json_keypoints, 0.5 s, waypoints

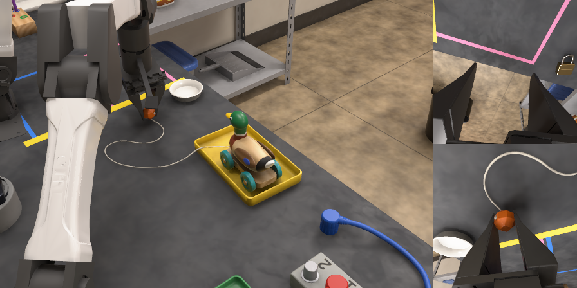R 327 110 23, 1 19 -98, -100 4 -1, 24. L 369 382 147, 4 -1 -100, -25 97 -2, 75. Camera 109 -657 578, 33 70 -64, 89 -46 -4
{"right": {"points": [326.0, 87.4, 140.4, 349.5, 109.6, 22.8, 305.5, 111.3, 22.6]}, "left": {"points": [364.9, 383.2, 266.9, 357.4, 427.9, 146.0, 381.4, 335.9, 147.9]}}

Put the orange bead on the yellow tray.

{"right": {"points": [356.9, 39.0, 182.6, 384.3, 49.6, 65.0, 350.4, 50.2, 62.1]}, "left": {"points": [365.4, 383.4, 266.7, 357.7, 427.9, 145.8, 381.5, 336.0, 147.7]}}
